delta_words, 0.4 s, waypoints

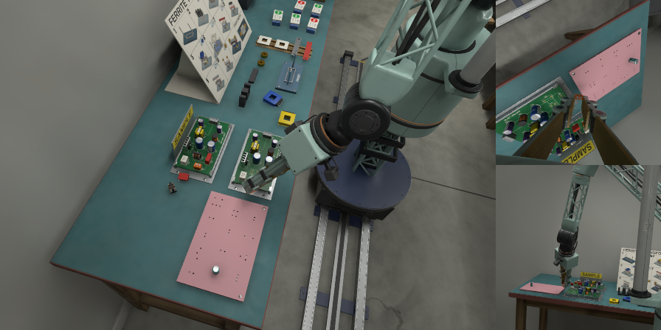R 69 702 405, -53 85 1, -68 -42 -60, 19. Base. Camera 772, 6 84 55, 100 -7 0

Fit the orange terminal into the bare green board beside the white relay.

R right 4 up 1 away 12 tipnear 10 cw 12 tipright 9 close 19 B500500500
